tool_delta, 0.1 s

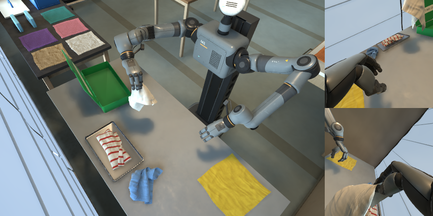R -93 729 682, 13 94 -32, 35 -34 -87, 0, tips 13 39 124, 24 48 124, 6 51 126, -13 48 121. L 260 940 556, -18 96 23, 84 3 54, 35, tips 17 -21 124, 26 -73 125, 6 -73 125, -15 -73 121. Base. Camera 1106, 2 80 60, 100 -3 0

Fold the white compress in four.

R500500500500500500500t509539479i498480490m500486493r500501500 L550478518505519505500t500500500i500499500m500500500 B500500500
